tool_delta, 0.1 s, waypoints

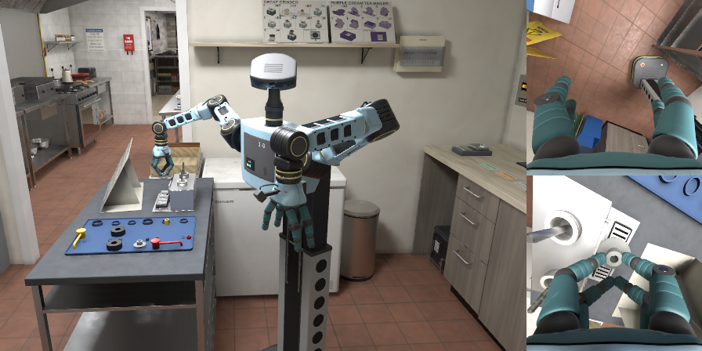R -480 639 1995, -2 100 -1, -86 -2 -51, 16, tips 19 -16 130, 19 16 131, -19 6 127, -19 -6 127. L 60 452 941, 0 100 0, -55 0 83, 112, tips 19 66 131, 19 -66 131, -19 -66 131, -19 66 131. Base. Camera 820, 0 31 95, 100 -1 0

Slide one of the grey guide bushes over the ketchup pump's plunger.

R432413448501500501485t500511496i500483493m500495498r500505498 L500500500 B500500499
